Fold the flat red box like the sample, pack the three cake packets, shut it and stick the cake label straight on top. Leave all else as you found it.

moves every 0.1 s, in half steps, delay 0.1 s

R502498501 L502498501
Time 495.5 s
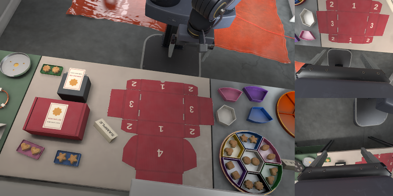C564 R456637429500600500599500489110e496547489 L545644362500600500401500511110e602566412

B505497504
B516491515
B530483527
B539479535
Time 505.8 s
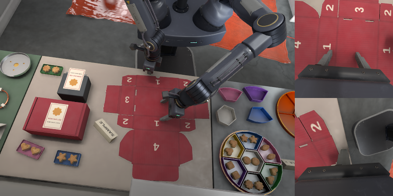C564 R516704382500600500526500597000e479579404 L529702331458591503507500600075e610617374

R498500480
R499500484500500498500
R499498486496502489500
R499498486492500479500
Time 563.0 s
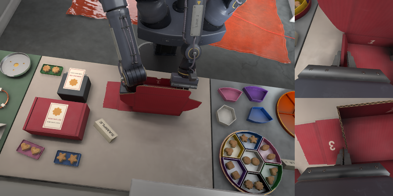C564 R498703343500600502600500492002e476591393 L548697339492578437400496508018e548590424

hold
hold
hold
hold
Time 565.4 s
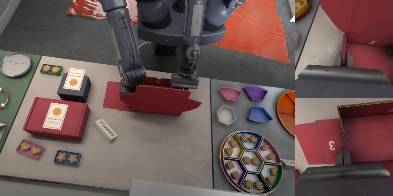C564 R498703342501600502600500492002e475591393 L549696338493577437400497508014e549590424

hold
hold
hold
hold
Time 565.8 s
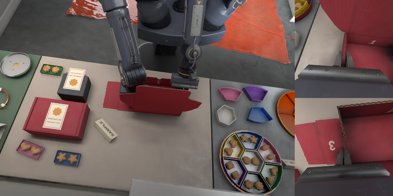C564 R498703342501600502600500492002e476591393 L549696338493577437400498507012e548590424

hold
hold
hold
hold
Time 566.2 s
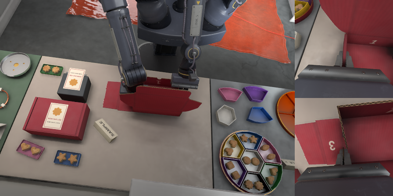C564 R498703342500600502600500492002e476591393 L549697338495577437400500508008e548591424

L508502490502500500512
L513502483502502500500
L517502484e507502484
L521502492e502502491
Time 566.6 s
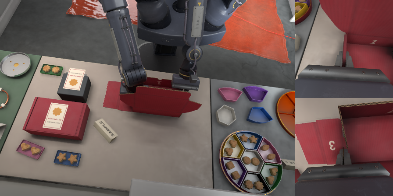C564 R498703342501600502600500491002e476591393 L550697336493577437401499511009e548591423

L524502495e507498493
L516502497e507498493
Le505498493
L514502497500496498479
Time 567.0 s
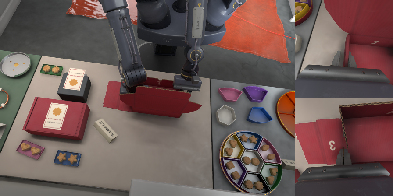C564 R498703342501600502600500491002e476591393 L551697336493577437401499510021e549591422

L510502498
L505502497
L500502498
L496502499
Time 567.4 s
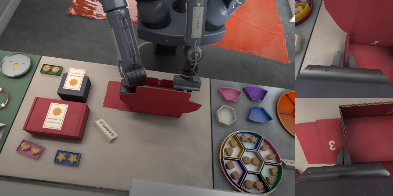C564 R498703342501600502600500491002e476591393 L551697336494577437400500509020e548591422

L496500499
hold
hold
hold
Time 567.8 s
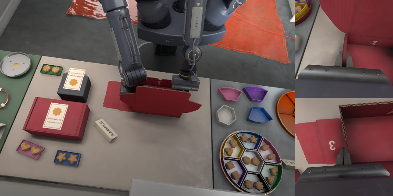C564 R498703342501600502600499492002e476591393 L549697336494577437400500510008e548591423

hold
hold
R497520505502496502522 L505508495500498498507
R497512505 L505516493
R497504505 L502522491502500500500
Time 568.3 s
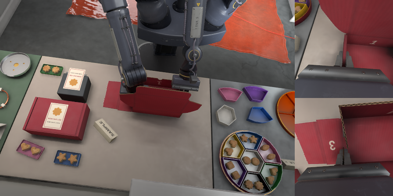C564 R498703342501600502600500492002e476591393 L549697336493577437401500510008e548591423

R497496505 L502530489
R499494504 L501534487500500500507
L502536491
R502496500 L501526494
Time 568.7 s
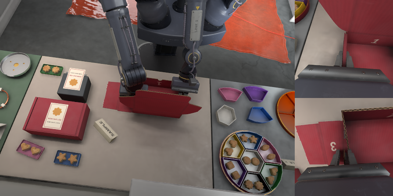C564 R497702343500600503600500493024e476590394 L549700335493578437401500511009e547594421

hold
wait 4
R502498502
hold
hold
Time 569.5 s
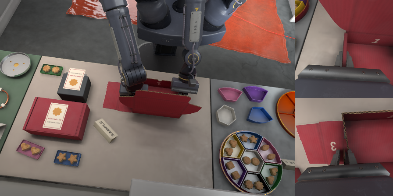C564 R498702343500600503600500493024e476590394 L549700335493578438401500511009e547594421

R502500500
hold
R502492502 L502518498500500500490
R501458506 L502516498
R500422510 L500512500
R491404514500498500500
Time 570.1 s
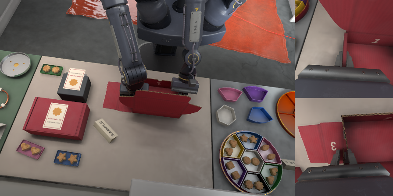C564 R498696343500600503600500493024e476585399 L549700335493578438401500511009e547594421

R475408517500496500476
R442448518500494500500
R411494516500492500500
R399524515500492500500e455512520
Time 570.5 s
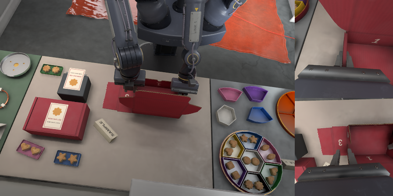C564 R488681347500600502600500497024e471579409 L549700334493578437401500511008e547594421

R398534513498492500500
R408550511496490501500
R416564509498490502500
R440568504498492500500
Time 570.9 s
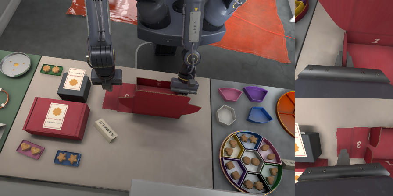C564 R467691349500600501600500504000e462585409 L549700334493578437401500511009e547594421

R466562503498492500500
R486548503
R498530500498496502500
R500514500
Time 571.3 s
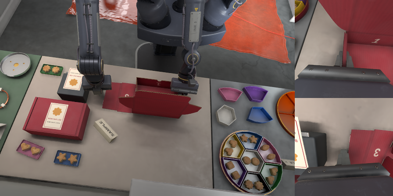C564 R460703349500600501600500509000e459591406 L549700334493578437401500511008e547594421

R502504502498500500500
hold
hold
R506504499
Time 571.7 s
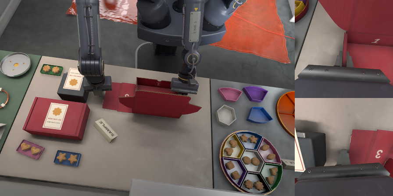C564 R460704349500600500600500509000e459591406 L549700334493577437401500511009e546594421

R509502496500498500500
R515502495
R519502494
R516498497489500498500
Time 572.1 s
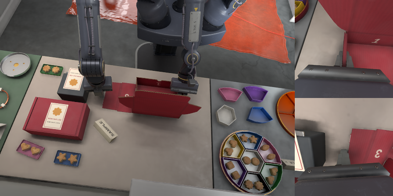C564 R461704349499600500599501510000e460591405 L549700334493578437401500511009e547594421

R512494498481500496500
R510492500474500495500
R510490500471502496500
R508488500471504496500
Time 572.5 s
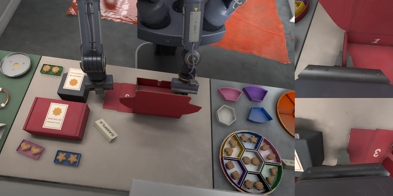C564 R462703348501599486600501510000e459587411 L549700334493578437401500511009e547594421

R508488498474506495500
R508488498476510493500
R508488500480516490500
R509486502483522489500
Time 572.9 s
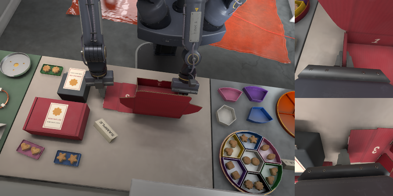C564 R463701348503595468600498504000e458584416 L550700334493578437401500510009e547594420

R510484500489524488500
R512478500492522483500
R513474501494520481500
R515464503496518478500
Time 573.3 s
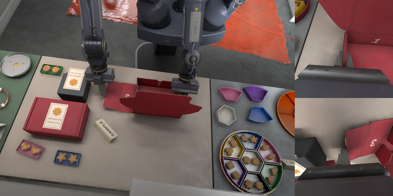C564 R464697348506591460598487487000e457582421 L550700334494578437401500510008e547594421

R523454501497512476500
R532446497499506474500
R543442493503500473521
R552448493508494478500
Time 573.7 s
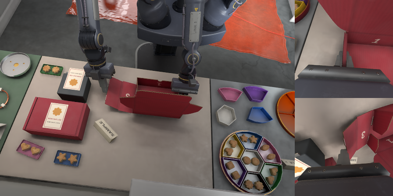C564 R469687348519589458593470480000e453581429 L549700334494578437401500510008e547594421

R554458495513488485530
R554470495519482492500e503506483
R551480498520480498531
R553488497519484502500
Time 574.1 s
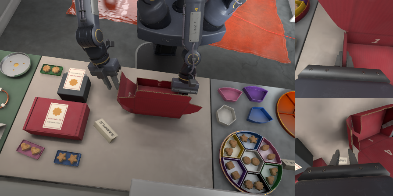C564 R480679347531590470592464485037e454581427 L549700334493578437401500510009e547594420

R559492498517486503513
R553504499507490503500
R544514497496494501504
R540524494488498500500
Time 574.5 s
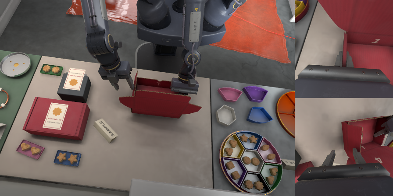C564 R492679346532593480594466492061e457582421 L549700334493578437401500511008e547594421

R535528491484500503500
R529534490478504504500
R524536487472506504492
R522536487473506508500
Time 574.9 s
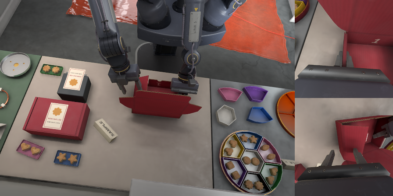C564 R498685344530590468594466494061e459582418 L549700334494577437401500510009e547594421

R518532488476506511482
R514524491480506514500
R505518495487506517500
R502514498491506518500
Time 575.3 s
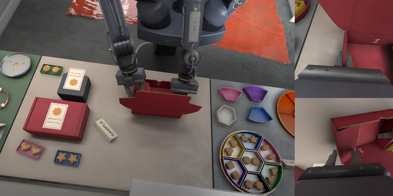C564 R501691342522585453596473496043e473577411 L549700334494578437400500510009e547594421

R500514498490506520493
R495516497488508523500
R497520495489508525490
R494524489487508525495
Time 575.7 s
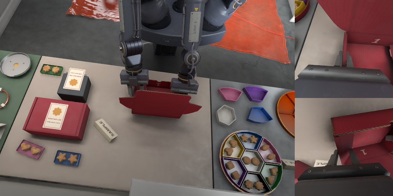C564 R500694341506583445599487492031e501574403 L549700334494578437400500509009e547594420

R497530484484506522492
R491522486487504515500
R489510494
R486500501
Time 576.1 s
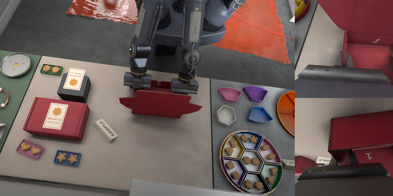C564 R499698338494578437599500489032e519580397 L549700334494578438400500510008e548594420

R484500503
R480500504
R478500502
R476498503
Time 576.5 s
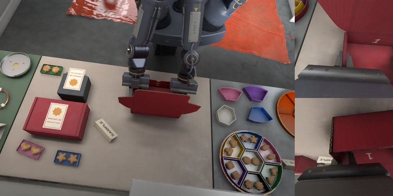C564 R497698339495577437600498490022e516579397 L548700334493578437401499510008e547594421

R474498503
R476498503
R480500502501504506478
R488500500
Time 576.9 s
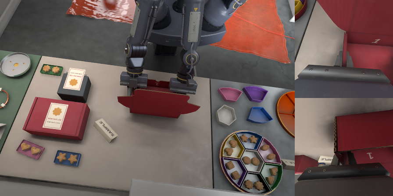C564 R496698339496578437600498491022e514578397 L547700334492578437401499511008e547594421

R494502499
R498502500
R500502500
R504502499
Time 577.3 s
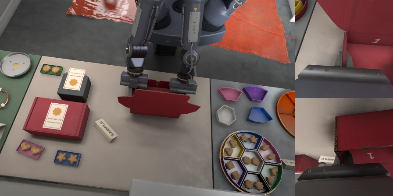C564 R496698339493578437599500490008e517579397 L548700334493578437401500511008e547594421

hold
R500500500
hold
R500500500500502500507
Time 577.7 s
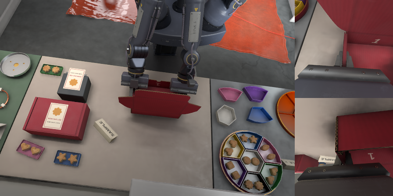C564 R496698339493577437599500490008e517579397 L548700334493578437401500510008e547594421

R500504500
R500508500
R500512500
R502518500502502500507
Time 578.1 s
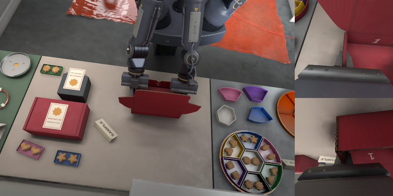C564 R497698339494577437599500490009e517579397 L549700334494578438401500510009e548594420

R502524500
R502526500500502500507
R502528500
hold
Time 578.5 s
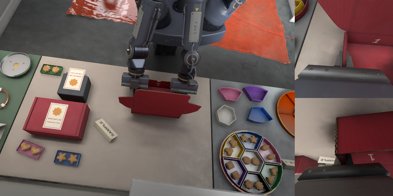C564 R497700339494577437599500490009e518581395 L549700334493578438401500510009e548593420

hold
R502506500500502500525 L502502502500500500526
R502496502500500500500 L500494500
R502492500 L500492500
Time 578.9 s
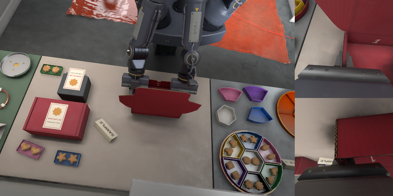C564 R497700339494578438599500490030e517580396 L549700334494578438400500510008e549593420

R501490504 L499488504
R503466526 L503468524502498502500
R504440548498502500500 L505446544507494505500
R504426560500514498500 L505434556516488509500
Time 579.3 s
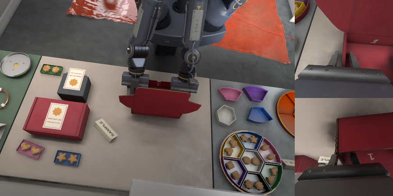C564 R497693344493577437599500489034e517574403 L549694339494580440400498508035e555584422

R501422563501526496500 L510430557525484513500
R493424563503530495500 L529432543528482515500
R481422565503534495500 L549434529530480516500
R468428564503536495500 L566448515530480516500
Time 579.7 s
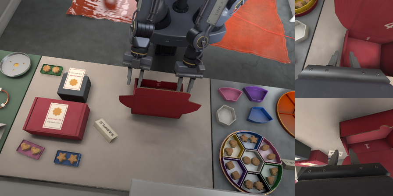C564 R496678356485579440596497472034e520562428 L553681348493588453401489495035e591568416

R460432563503536495500 L580456504530480516500
R448436566501536494500 L587462498532478516500
R440442564501534496500 L578470494530480514500
R426450556503536495500 L548482496519488510500
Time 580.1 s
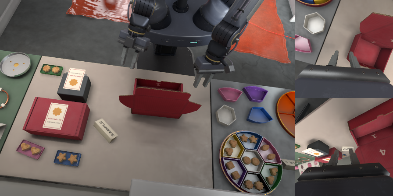C564 R487664369474580447585493448034e523559451 L570672348488595472405481477035e616568414

R415460544503536495500 L518494498507496505500
R407476525501536496500
R411492506502534498500
R441498500502524498500
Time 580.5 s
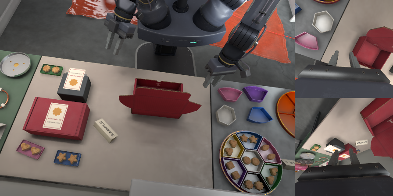C564 R467658376464583457567491426034e522558451 L574670348485596477406479472035e618568414

R480498502 L500498502
R496496503
R500498502500500502500
R500498500
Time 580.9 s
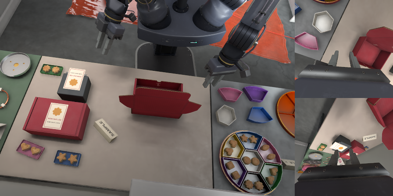C564 R464658377463583459564491423034e521559449 L574670348485596477406479472035e618568414

hold
hold
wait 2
R499498504
hold
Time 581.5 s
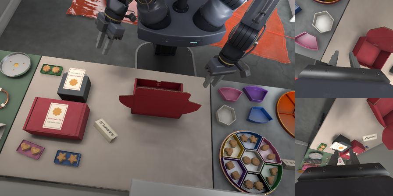C564 R464658377462583459564491423034e522559449 L574670348485596477406479472035e618568414

R500500502
hold
hold
R500498502 B500498503
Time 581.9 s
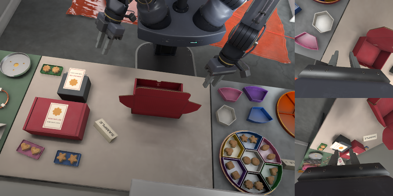C564 R464658377462583460564491423034e522559449 L574670348485596477406479472035e618568414

B501490514
B502478529
B504466545
B505457557
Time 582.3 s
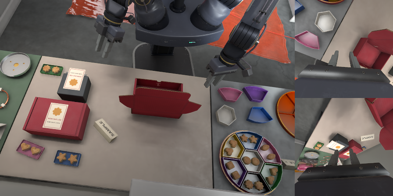C564 R463658369465583457569492428034e515559445 L575670348487596476409479465035e614568418

B506451566
B507450568
B507450568
B506454562
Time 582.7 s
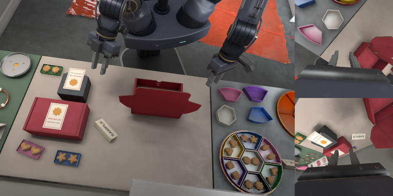C564 R464658345476583450584491446034e499559433 L578670350493596474419479445035e601568426

B505461553
B504469542
B502481526
hold
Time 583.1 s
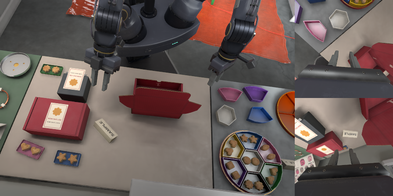C564 R466658333482583448589491455034e491559423 L579670351496596473425479437035e593568430

hold
hold
hold
hold
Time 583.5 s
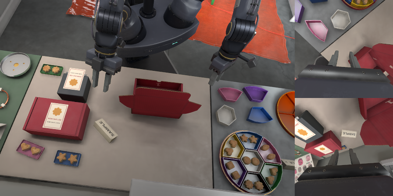C564 R467658334482583448589491455034e491559423 L579670352496596473425479437035e593568430

hold
hold
R489508477502516498500 L492486488508492510500
R478518450503532497500 L483472474518484522500
R471526436505538495500 L477466462521480527500
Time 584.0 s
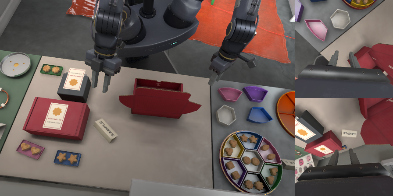C564 R465659330478584450585491448034e495560414 L578668350492597477429478433035e594570427

R465524435505538495500 L473460462521480525526
R456522437503538495500 L471458461521480525500
R451520442503538495531 L474460460519480525500
R444518447503538495500 L476458460519480527500
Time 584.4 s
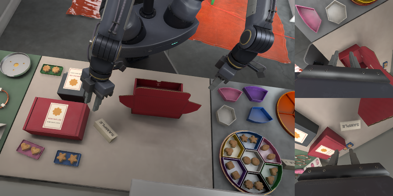C564 R457665316468586461566491426034e502567393 L573660341476596490445478420035e594575418

R441516449505536495500 L476458460521480527500
R439516452505536495500 L476460460521480525500
R438514454503538495500 L473462462519480525500
R436514454503538495500 L473460462519480527500
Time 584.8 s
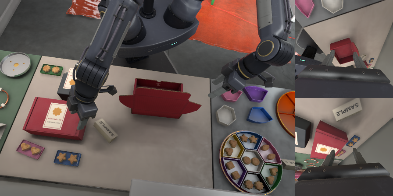C564 R444669305462589475542492410065e502577374 L567651332458591500462482409061e594584408

R436516456503536497500 L473460462519480527500
R433520457503538497500 L469464463521480527500
R435522460503538495500 L464472470521480525500
R437526462505536495500 L461486483521480525500
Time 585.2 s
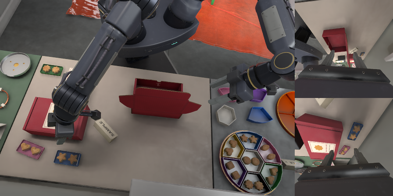C564 R428674293460591490511494401065e495590357 L560643322439579506481493402061e592595398

R436528464505536495500 L464496498519480525500
R438530466503536497500 L479500504511488517500
R439534471503538497500
R452542484503536495500
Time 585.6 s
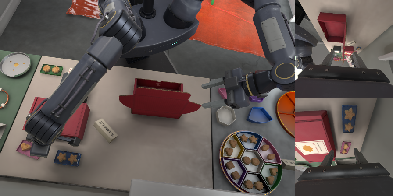C564 R416680287462592503486498401065e482607344 L555642322430571507490500400061e593597396

R468542495503534495500
R487524501500520498500
hold
hold
